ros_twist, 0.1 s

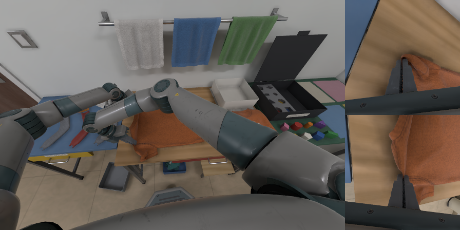R 472 161 31, 1 -41 -91, -13 -90 41, 3. L 743 147 31, 31 -30 -90, 42 -81 41, 3. Base. Camera 131 -10 691, 60 -10 -79, -17 -99 0

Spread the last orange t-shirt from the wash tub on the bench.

right_twist: {linear: {x: 0.000, y: 0.000, z: 0.000}, angular: {x: 0.00, y: 0.00, z: 0.00}}
right_gripper: {position: 0.000}
left_twist: {linear: {x: 0.001, y: 0.010, z: -0.001}, angular: {x: 0.38, y: -0.02, z: -0.20}}
left_gripper: {position: 0.027}
cmd_vel: {linear: {x: 0.000, y: 0.000}, angular: {z: 0.00}}
